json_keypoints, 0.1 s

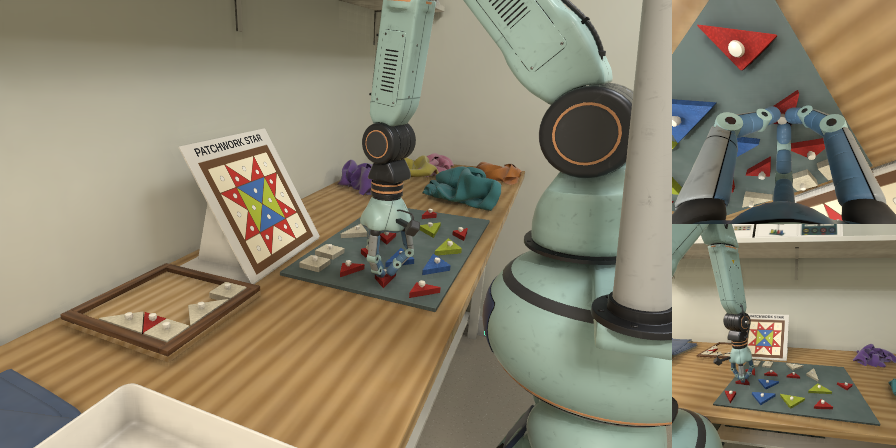R 304 -59 35, 0 0 -100, 93 38 0, 9, tips 0 -14 145, 9 5 145, -12 7 145. Base. Camera 16 740 419, 42 -85 -33, -90 -44 1
{"arm": {"points": [304.0, -58.7, 154.7, 290.5, -64.7, 34.8, 317.3, -53.8, 34.7], "thumb": [0.0, -13.5, 145.2], "index": [8.9, 5.2, 144.9], "middle": [-11.8, 6.8, 145.0]}, "base": [0.0, 0.0, 0.000]}

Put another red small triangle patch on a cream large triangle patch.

{"arm": {"points": [303.9, -58.5, 154.9, 294.5, -62.9, 34.9, 313.1, -55.5, 34.9], "thumb": [0.0, -10.4, 144.1], "index": [4.9, 2.8, 143.3], "middle": [-7.4, 4.3, 143.2]}}
